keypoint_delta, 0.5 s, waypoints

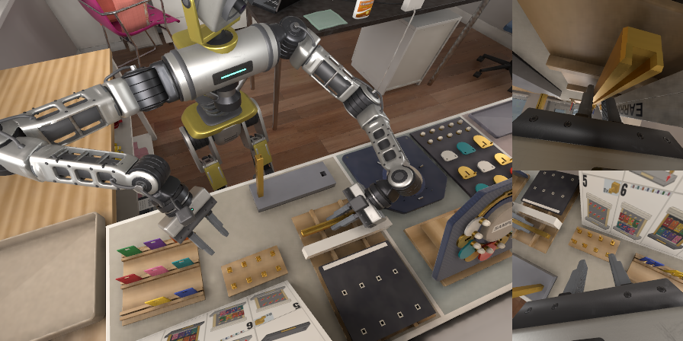R -107 534 165, 50 79 -36, -58 0 -81, 40. L 201 647 247, -70 67 -25, 32 -1 -95, 15. Base. Camera 1491, -2 83 55, 100 3 0

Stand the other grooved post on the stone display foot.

L500467503495500515505500486 B500500500
